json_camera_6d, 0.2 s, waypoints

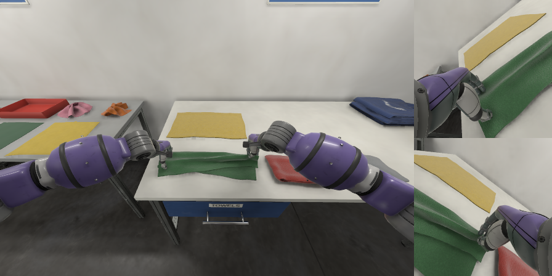R 186 71 587, 0 74 67, 5 -67 74, 0, tips 17 42 123, 21 58 125, 4 56 124, -13 52 122. L -173 99 602, 0 75 66, -6 66 -75, 47, tips 15 -16 125, 21 -78 126, 4 -78 125, -13 -78 122. Base. Head 0 40. Camera 1288, 0 -76 -65
{"right": {"position": [0.186, 0.071, 0.587], "rotation": [-0.999, -0.036, 0.040, 0.054, -0.671, 0.740], "gripper": 0.000, "thumb": [0.017, 0.042, 0.123], "index": [0.021, 0.058, 0.125], "middle": [0.004, 0.056, 0.124], "ring": [-0.013, 0.052, 0.122]}, "left": {"position": [-0.173, 0.099, 0.602], "rotation": [0.998, 0.035, -0.044, -0.056, 0.657, -0.751], "gripper": 0.047, "thumb": [0.015, -0.016, 0.125], "index": [0.021, -0.078, 0.126], "middle": [0.004, -0.078, 0.125], "ring": [-0.013, -0.078, 0.122]}, "base": [0.000, 0.000, 0.000], "head": [0.001, 0.701]}

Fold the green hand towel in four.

{"right": {"position": [0.187, 0.062, 0.580], "rotation": [-0.999, -0.036, 0.041, 0.054, -0.657, 0.751], "gripper": 0.000, "thumb": [0.017, 0.053, 0.118], "index": [0.020, 0.049, 0.122], "middle": [0.004, 0.053, 0.123], "ring": [-0.013, 0.052, 0.122]}, "left": {"position": [-0.173, 0.099, 0.601], "rotation": [0.998, 0.035, -0.044, -0.056, 0.657, -0.752], "gripper": 0.054, "thumb": [0.015, -0.010, 0.125], "index": [0.021, -0.084, 0.126], "middle": [0.004, -0.084, 0.125], "ring": [-0.013, -0.084, 0.122]}, "base": [0.000, 0.000, 0.000], "head": [0.001, 0.701]}
